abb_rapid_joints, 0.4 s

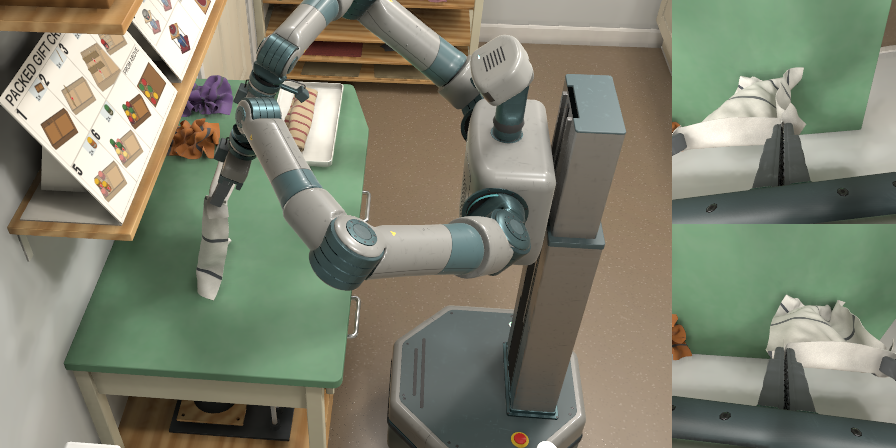R joints 128 13 -101 89 -76 76 -105, 653 37 1079, 43 10 -90, -2 99 10, 2. L joints 127 41 -100 101 101 -81 60, 654 200 1078, 43 -9 -90, 2 100 -9, 3. Torso joints 526. Base. Camera 257 1427 2195, 9 -72 -69, -99 -11 -2
T_ROB_R: MoveAbsJ [128.0,12.8,-101.3,88.9,-76.1,76.2,-104.9], vmax, fine, tool0;
T_ROB_R: g_MoveTo 2.5;
T_ROB_L: MoveAbsJ [127.3,40.7,-100.3,100.9,100.9,-81.2,60.1], vmax, fine, tool0;
T_ROB_L: g_MoveTo 2.5;
Set_torso [525.7];
Set_base [0.0,0.0,0.0];

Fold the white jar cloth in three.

T_ROB_R: MoveAbsJ [126.5,16.8,-101.2,94.7,-73.9,76.7,-103.9], vmax, fine, tool0;
T_ROB_R: g_MoveTo 3.2;
T_ROB_L: MoveAbsJ [126.6,38.9,-101.4,104.2,103.8,-81.0,64.4], vmax, fine, tool0;
T_ROB_L: g_MoveTo 3.3;
Set_torso [524.9];
Set_base [0.1,0.0,0.0];
